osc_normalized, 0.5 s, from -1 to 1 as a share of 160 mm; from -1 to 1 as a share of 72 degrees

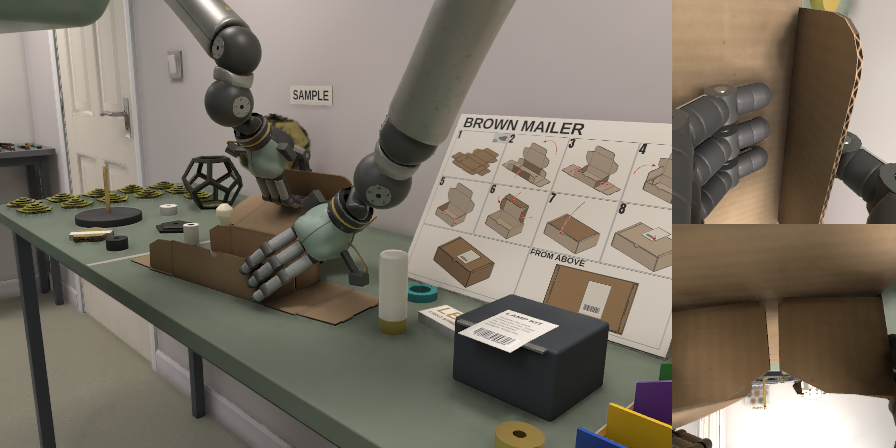R 358 -161 39, 4 74 -67, -100 6 1, 126, tips 0 -80 141, 23 76 146, 0 68 146, -23 67 146. L 536 -50 125, 71 -4 -70, 70 -5 71, 21, tips 0 22 144, 23 -17 145, 0 -17 145, -23 -17 144. Base. Camera -326 -729 322, 80 56 -23, 57 -82 0

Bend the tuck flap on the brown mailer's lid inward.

[0.000, 0.001, 0.019, 0.005, 0.003, 0.005, -0.83, 0.000, 0.000, 0.000, 0.000, 0.000, 0.000, 0.000, 0.000, 0.000, 0.000, 0.000, 0.000, 0.012, 0.002, 0.002, -0.006, -0.013, 0.000, 0.23, 0.000, 0.016, 0.003, 0.000, -0.028, 0.008, 0.000, -0.028, 0.008, 0.000, -0.039, 0.008, 0.000, 0.000, 0.000]
